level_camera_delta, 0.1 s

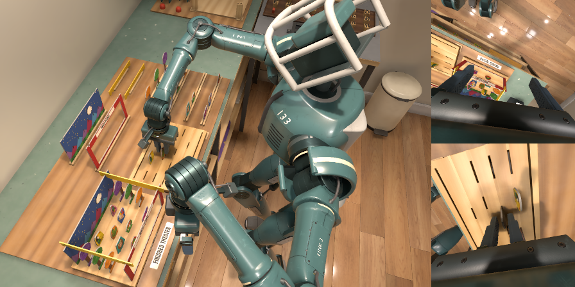R -151 968 665, 0 100 0, -96 0 26, 19. L -32 718 290, 0 100 0, -1 0 -100, 110. Base. Camera 1046, 3 81 58, 100 -4 0

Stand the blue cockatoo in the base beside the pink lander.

R501490501500500500500 B500500500
